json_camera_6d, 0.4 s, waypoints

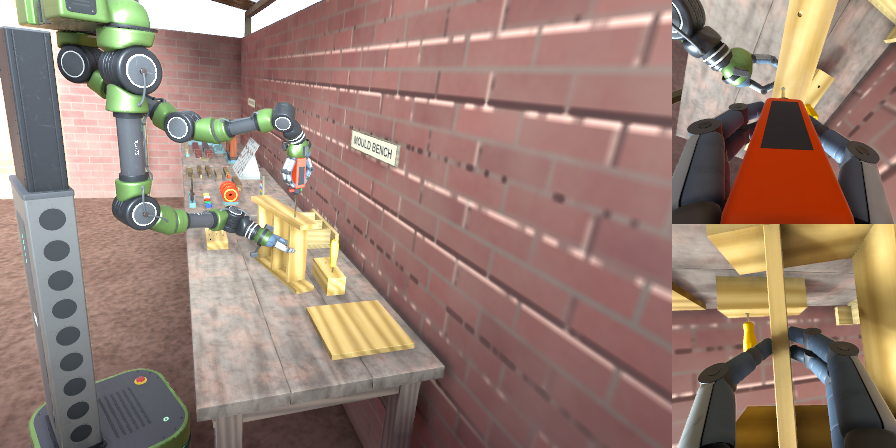R -172 90 1571, 70 38 61, -52 -31 79, 11, tips 0 -17 144, 12 11 146, -12 11 146. L -135 -146 1496, -8 94 32, 73 -16 66, 35, tips 0 26 144, 12 -27 146, -12 -26 146. Base. Camera 745, 8 -95 -31
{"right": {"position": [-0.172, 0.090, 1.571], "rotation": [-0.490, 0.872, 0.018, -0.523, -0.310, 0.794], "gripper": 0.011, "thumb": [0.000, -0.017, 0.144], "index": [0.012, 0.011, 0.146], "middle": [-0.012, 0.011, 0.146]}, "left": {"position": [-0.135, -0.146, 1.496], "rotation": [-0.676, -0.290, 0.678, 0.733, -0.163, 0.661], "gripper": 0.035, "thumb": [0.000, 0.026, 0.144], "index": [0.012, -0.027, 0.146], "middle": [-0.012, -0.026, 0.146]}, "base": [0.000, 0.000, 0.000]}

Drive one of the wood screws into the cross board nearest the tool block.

{"right": {"position": [-0.171, 0.091, 1.570], "rotation": [-0.489, 0.872, 0.014, -0.524, -0.307, 0.795], "gripper": 0.000, "thumb": [0.000, 0.012, 0.129], "index": [0.012, -0.016, 0.131], "middle": [-0.012, -0.015, 0.132]}, "left": {"position": [-0.137, -0.128, 1.502], "rotation": [-0.669, -0.296, 0.682, 0.738, -0.149, 0.659], "gripper": 0.020, "thumb": [0.000, -0.006, 0.129], "index": [0.012, 0.000, 0.137], "middle": [-0.012, 0.000, 0.137]}, "base": [-0.001, 0.001, 0.000]}
